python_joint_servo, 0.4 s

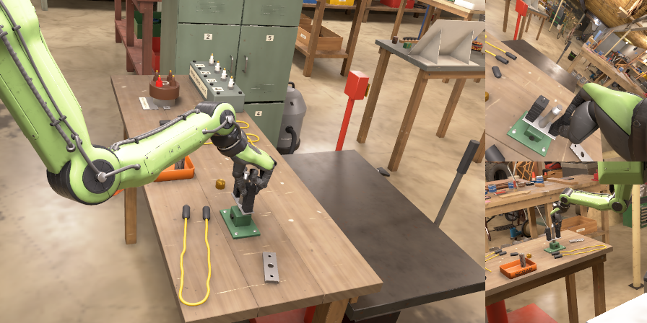R joints 10 20 90 -67 32, 533 -338 122, 1 -2 -100, 87 -50 2, 6, tips 14 32 123, 16 61 125, 7 45 63, -10 43 56. Torso joints 902. Base. Camera -194 -836 705, 70 51 -50, 64 -76 12
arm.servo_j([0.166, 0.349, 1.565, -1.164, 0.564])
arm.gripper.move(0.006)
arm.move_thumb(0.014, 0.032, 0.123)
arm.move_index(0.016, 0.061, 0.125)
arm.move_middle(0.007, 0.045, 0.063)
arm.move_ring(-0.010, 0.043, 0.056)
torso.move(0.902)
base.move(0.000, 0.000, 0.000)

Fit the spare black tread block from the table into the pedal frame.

arm.servo_j([0.172, 0.344, 1.533, -1.152, 0.560])
arm.gripper.move(0.000)
arm.move_thumb(0.021, 0.071, 0.103)
arm.move_index(0.024, 0.022, 0.102)
arm.move_middle(0.007, 0.045, 0.062)
arm.move_ring(-0.010, 0.042, 0.056)
torso.move(0.901)
